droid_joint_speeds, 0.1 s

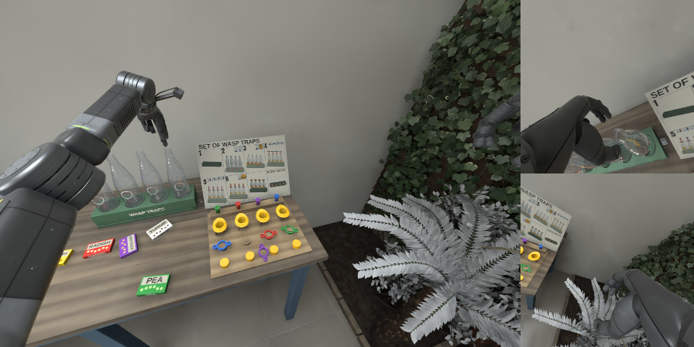R joints 126 79 -79 102 89 -100 26, 378 -440 482, 0 0 -100, 100 -8 0, 52, tips 15 13 124, 24 80 125, 7 80 125, -10 40 66, -21 39 59. L joints 96 23 -68 30 53 -75 31, 710 359 341, -1 -1 -100, -90 -44 1, 50, tips 15 -14 124, 24 -79 126, 6 -79 126, -10 -40 66, -22 -39 60. Torso joints 357. Base. Head 0 36. Camera 83 -1 644, 80 0 -59, 0 -100 0

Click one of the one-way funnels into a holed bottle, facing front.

[0.00, 0.00, 0.00, 0.00, 0.00, 0.00, 0.00, 0.46, 0.000, 0.000, 0.000, 0.000, 0.000, 0.000, 0.000, 0.000, 0.000, 0.000, 0.000, 0.000, 0.000, 0.000, 0.000, 0.01, -0.02, 0.00, -0.04, 0.00, 0.01, -0.02, 0.48, 0.000, 0.000, 0.000, 0.000, 0.000, 0.000, 0.000, 0.000, 0.000, 0.000, 0.000, 0.000, 0.000, 0.000, 0.000, 0.000, 0.000, 0.000, 0.00, 0.00, 0.00]
